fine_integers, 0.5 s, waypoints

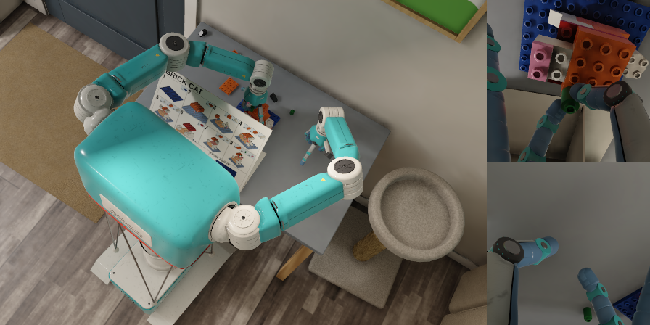R 547 -252 87, 0 -1 -100, -5 100 -1, 29, tips 0 -21 123, 96 0 109, 0 21 123, -96 0 108. L 502 8 109, -3 1 -100, 89 -46 -3, 8, tips 0 11 122, 81 0 120, 0 -11 122, -85 0 117. Base. Camera -337 -390 1732, 37 16 -92, 62 -78 11
54699,-25238,8709,-772,31391,-89,2942,0,-2147,12336,9610,0,10870,0,2135,12333,-9625,0,10821,50215,824,10878,-26685,-16191,348,828,0,1103,12165,8086,0,12008,0,-1066,12205,-8518,0,11741,0,0,0

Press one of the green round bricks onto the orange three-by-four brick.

54754,-25166,8660,-638,31417,-114,2985,0,-2124,12337,9614,0,10868,0,2170,12328,-9597,0,10848,50181,793,9791,-26597,-16223,285,0,0,-1550,10039,8493,0,11717,0,2649,8659,-8585,0,11720,3,-4,11
